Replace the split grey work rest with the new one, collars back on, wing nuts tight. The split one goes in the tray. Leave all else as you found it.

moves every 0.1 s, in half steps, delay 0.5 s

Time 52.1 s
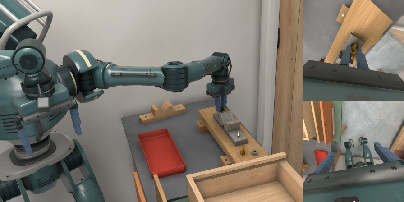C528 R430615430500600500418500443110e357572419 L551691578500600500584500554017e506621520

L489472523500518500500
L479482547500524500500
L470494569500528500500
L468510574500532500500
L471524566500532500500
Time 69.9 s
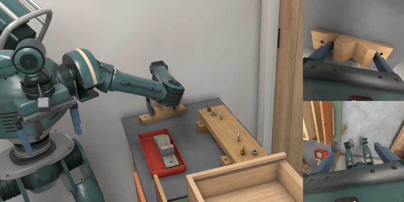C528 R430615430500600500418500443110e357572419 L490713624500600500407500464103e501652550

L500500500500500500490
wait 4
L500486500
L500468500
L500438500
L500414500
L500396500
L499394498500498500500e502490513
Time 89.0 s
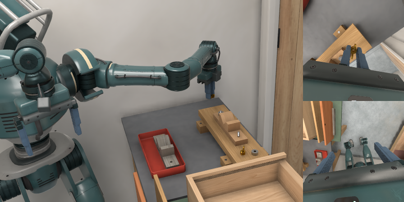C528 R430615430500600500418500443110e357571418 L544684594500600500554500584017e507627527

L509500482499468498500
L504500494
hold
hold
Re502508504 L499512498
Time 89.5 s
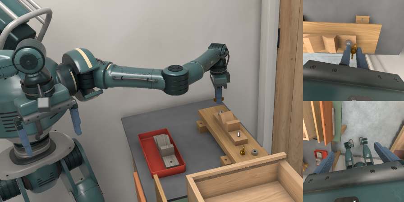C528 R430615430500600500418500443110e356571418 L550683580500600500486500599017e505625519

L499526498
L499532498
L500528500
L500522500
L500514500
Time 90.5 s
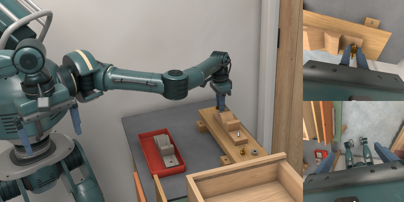C528 R430615430500600500418500443110e357572419 L551691578500600500477500597017e505629519

hold
L500502500
L500504500501504502500
L500504500501522502500
L500504500500544500500
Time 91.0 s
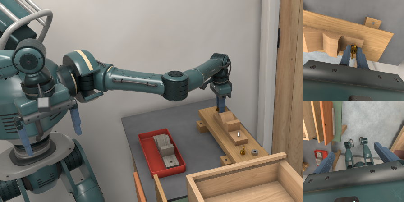C528 R430615430500600500418500443110e357572419 L551692578500600500477500597017e505630519

L500504500500574500500
L500504500501596502500
L500504500501608502500
L500504500501612502500e496516497
L500504500500612500500
L500504500500608500500
L500504500501588502500
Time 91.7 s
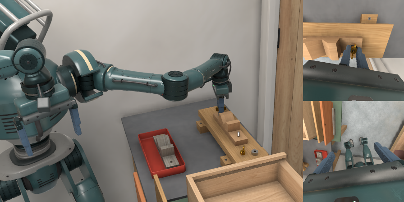C528 R430615430500600500418500443110e357572419 L551692578500600500516500599017e505630519

L499504498501566502500
L499498498500536500500
L499494498500514500500
L497492499
hold
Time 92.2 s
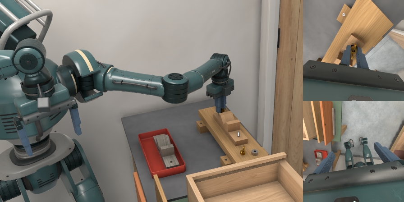C528 R430615430500600500418500443110e357572419 L551693578500600500590500544017e505632519

hold
L497492499500500500510
hold
hold
hold
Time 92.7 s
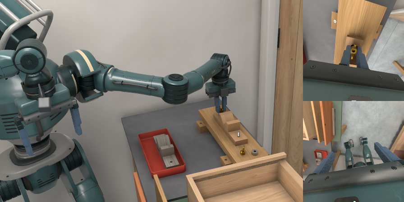C528 R431615430500600500418500443110e357572419 L551693578500600500597500523017e504632519

L502496499
L502482499
L502472499500500500473
L500472500
L493480499
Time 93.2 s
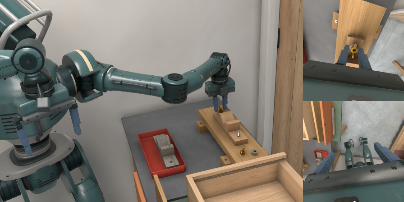C528 R430615430500600500418500443110e357572419 L550691578500600501597500523027e504632518

L481492494
L474500493
L475504495
L483510497
L493520499
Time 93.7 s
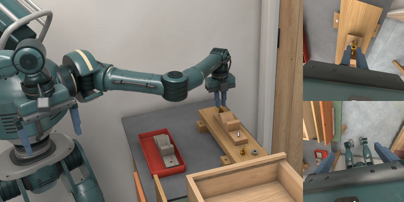C528 R430615430500600500418500443110e357572419 L550686578500600500597500523007e505629518

L496522504
L496514513
L500506527
L513502538
L529502535
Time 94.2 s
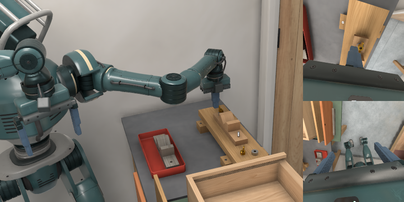C528 R430615430500600500418500443110e357572419 L545688577500600500597500523000e503630514

L542500521
L550500502
L548500480500500500500
L535502462
L515500450e491508469
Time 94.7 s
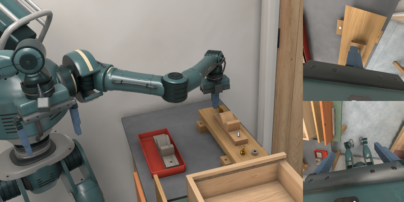C528 R430615430500600500418500443110e357572419 L547690583500600500597500523000e505631521

L496500448e489506456
L475502454
L459500471
L450500489
L452500511
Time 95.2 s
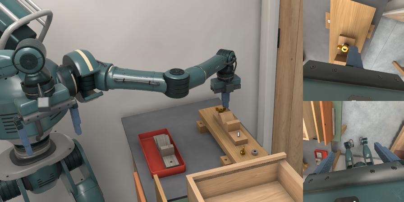C528 R430615430500600500418500443110e357572419 L557690578500600501597500523000e506631523

L460500531
L476500546
L496500554
L518500549
L536502536
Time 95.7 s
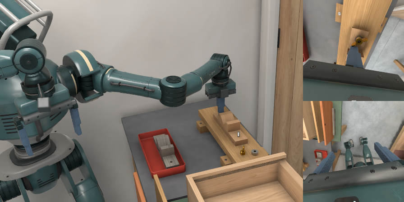C528 R430615430500600500418500443110e357572419 L547690572500600500597500523000e502631512

L547502517
L550500497
L544500476
L530500458
L512502449
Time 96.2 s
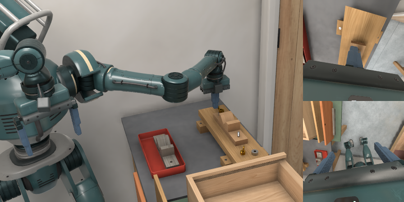C528 R430615430500600500418500443110e357572419 L548690584499600500597501523000e505631522

L494502447
L471500456
L455500473e481510449
L450500494e488508468
L450500516e492508484
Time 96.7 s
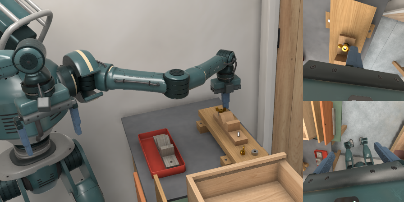C528 R430615430500600500418500443110e357572419 L557690578500600501597500523000e506631523

L464500536e501504506
L480500550e510502529
L500500554
L522500547
L538500530
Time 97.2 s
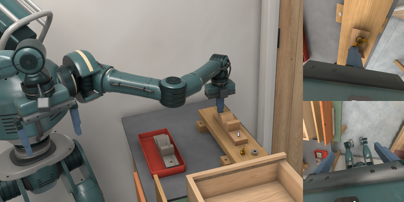C528 R430615430500600500418500443110e357572419 L547691573500600500597500523000e502632512

L548502512
L550502493
L544502471
L528500457
L507500447
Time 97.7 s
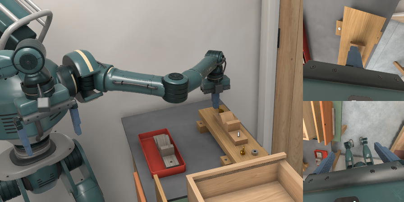C528 R430615430500600500418500443110e357572419 L548691584499600500597501523000e506632522

L487500451
L468500458
L453500479
L449500497
L454500521
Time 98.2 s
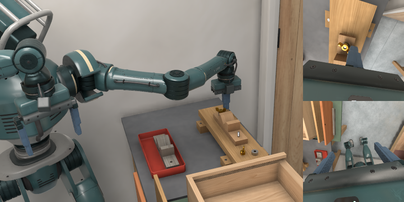C528 R430615430500600500418500443110e357572419 L556691577500600500597500523000e505631522

L466500539
L485502550
L505500554
L525500546
L542500530
